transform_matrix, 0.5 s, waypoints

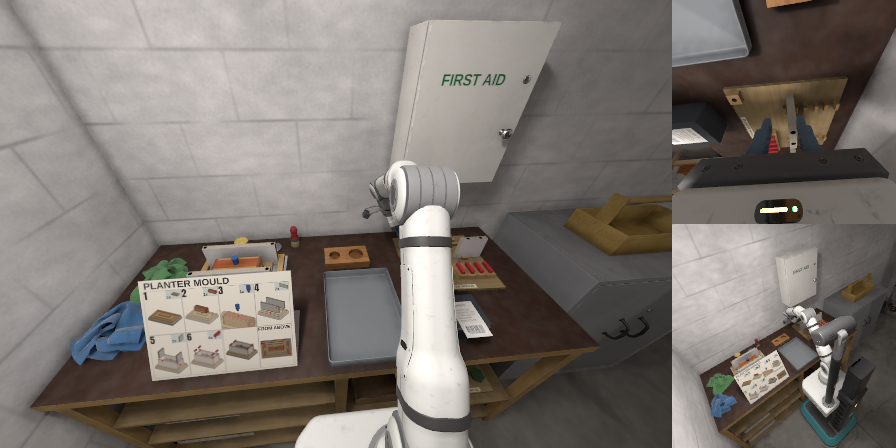R 665 -164 163, -1 -43 -90, 100 -3 0, 35. Base. Head -5 36. Camera 11 142 704, 81 -7 -59, -9 -100 0
matrix: 0.028 0.999 -0.015 0.665 0.904 -0.032 -0.426 -0.164 -0.427 -0.001 -0.904 0.163; gripper: 0.035
base: 0.000 0.000 0.000
head: -0.086 0.627

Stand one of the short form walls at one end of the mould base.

matrix: 0.022 1.000 -0.016 0.677 0.831 -0.027 -0.555 -0.237 -0.556 -0.001 -0.831 0.157
